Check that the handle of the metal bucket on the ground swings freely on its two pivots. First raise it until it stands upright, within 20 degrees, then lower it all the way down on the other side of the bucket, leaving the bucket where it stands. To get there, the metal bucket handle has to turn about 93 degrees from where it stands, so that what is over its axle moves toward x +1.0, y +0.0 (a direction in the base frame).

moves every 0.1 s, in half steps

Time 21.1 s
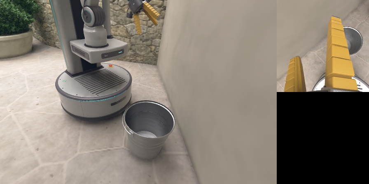C535 R518529428562572469455501411101e435443469

R501500498500500500496
R502510488500504500500
R505524471501508498492
R506542451502516496500
R507556433504520497491
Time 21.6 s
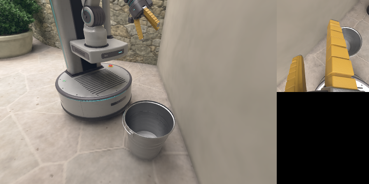C535 R519536420561572465447503415092e442443465

R503566424505522496500
R500572420503524495496
R495576422503524495500
R491576425501524494496
R485574428501522494500
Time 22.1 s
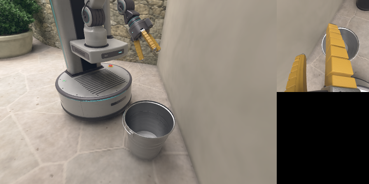C535 R519556401555570455431509428084e464450446

R482574433501522494495
R476574439501522494500
R471576445501520494496
R468576451501520494500
R463576455503520495495
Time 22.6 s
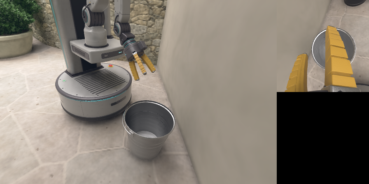C535 R512576386550568446419514443075e477467425

R458574461503520495500
R453574465501520494496
R448574470501520494500
R444574474501520494500
R441574479501522494500
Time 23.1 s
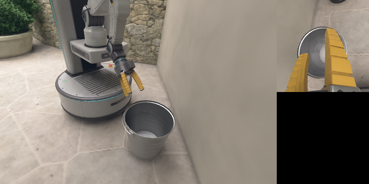C535 R499597378543566439411520459070e480489407

R435576485501522494500
R434572491499520493500
R437564495499520493500
R446552495500516496500
R456540497501512498500
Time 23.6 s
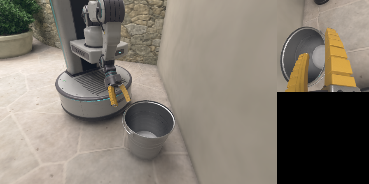C535 R484614377536564432407525475070e475513394

R470524500501508498500
hold
hold
hold
R502504496
R509520487
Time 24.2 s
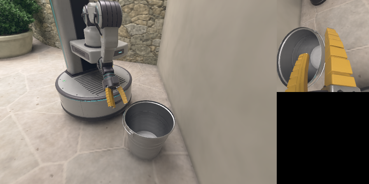C535 R481616376534564431406526478070e473517393

R520538477500498500500
R524548472
R525552475500496500500
R528552481
R529552489502496501500
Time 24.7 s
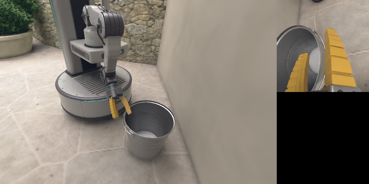C535 R488629370536564432407526475070e475527393

R529544493502494501500
R526528498500494500500
R515496501
R504468502
R499456502
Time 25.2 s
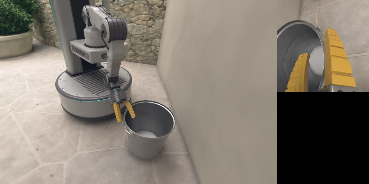C535 R492632369538564434408526472070e478529395

R500458500
R503458499
R505458496
R509462496500498500500
R514470499500498500487
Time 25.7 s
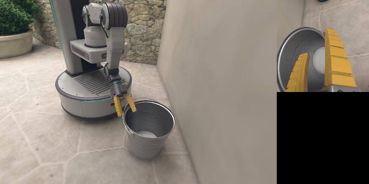C535 R493621369538564434408526472070e478517395

R516476504500496500500
R518480510500494500475
R522484510500494500500
R524486506500494500471
R522492501507496504500
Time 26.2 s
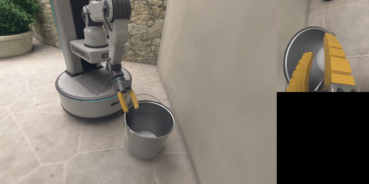C535 R499616370541565436409526467046e481511398

R522498498515496510475
R521502495520496513500
R519502494523496517481
R515498492524496518500
R515492492524498518488
